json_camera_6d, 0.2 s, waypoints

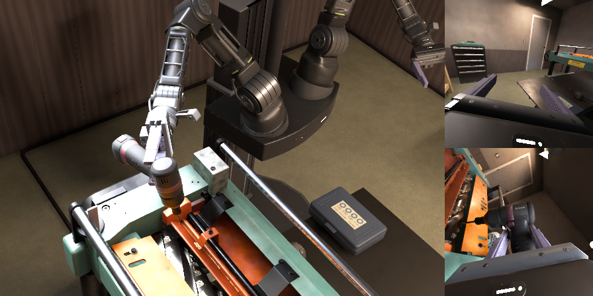R -157 50 1338, -8 67 -74, -9 -74 -67, 53. L 720 -223 1957, 16 78 -60, -98 17 -5, 110. Camera 1269, 7 -72 -69
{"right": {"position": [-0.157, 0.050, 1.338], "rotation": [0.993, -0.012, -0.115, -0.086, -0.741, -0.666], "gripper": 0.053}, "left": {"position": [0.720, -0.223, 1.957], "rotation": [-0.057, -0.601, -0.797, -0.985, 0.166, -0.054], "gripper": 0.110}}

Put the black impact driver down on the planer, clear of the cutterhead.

{"right": {"position": [-0.162, 0.047, 1.335], "rotation": [0.965, -0.028, -0.260, -0.194, -0.745, -0.638], "gripper": 0.045}, "left": {"position": [0.720, -0.223, 1.958], "rotation": [-0.057, -0.602, -0.796, -0.985, 0.164, -0.054], "gripper": 0.110}}
